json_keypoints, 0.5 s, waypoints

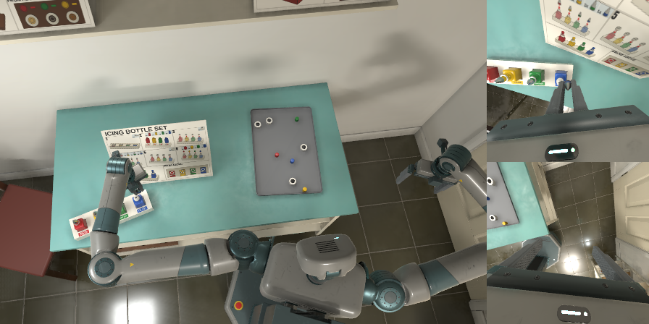R 480 -319 320, 0 0 -100, 0 -100 0, 128. L 219 717 157, 0 -1 -100, 78 -63 1, 17. Base. Camera -121 212 1659, 36 8 -93, 27 -96 2
{"right": {"points": [480.4, -318.7, 439.9, 480.2, -244.7, 319.9, 480.2, -392.7, 320.0]}, "left": {"points": [219.0, 718.7, 276.9, 233.5, 705.4, 157.1, 204.5, 728.8, 156.8]}, "base": [0.0, 0.0, 0.000]}

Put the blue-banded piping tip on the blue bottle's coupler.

{"right": {"points": [480.2, -319.4, 439.8, 480.3, -245.7, 319.7, 480.3, -393.7, 320.0]}, "left": {"points": [206.1, 743.2, 268.7, 213.8, 737.4, 148.7, 198.1, 750.0, 148.7]}, "base": [-0.2, 0.1, 0.000]}
